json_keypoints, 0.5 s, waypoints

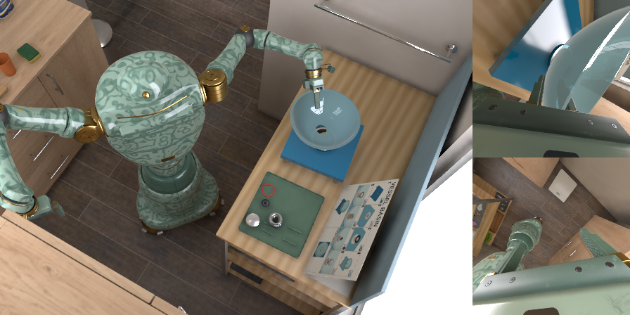R 345 -451 374, 0 0 -100, 0 -100 0, 110. L 176 651 182, 68 -10 -73, 72 -12 69, 25. Base. Camera 971 -50 1808, -38 17 -91, 36 93 2
{"right": {"points": [345.5, -451.1, 494.0, 345.2, -386.4, 373.8, 345.6, -516.4, 374.1]}, "left": {"points": [94.4, 663.4, 269.4, 192.2, 648.6, 197.8, 160.0, 653.9, 166.9]}, "base": [0.0, 0.0, 0.000]}

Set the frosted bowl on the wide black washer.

{"right": {"points": [344.7, -453.1, 493.1, 344.6, -388.2, 373.1, 344.9, -518.2, 373.2]}, "left": {"points": [117.8, 672.2, 262.9, 209.5, 657.5, 186.2, 195.7, 659.9, 171.9]}}
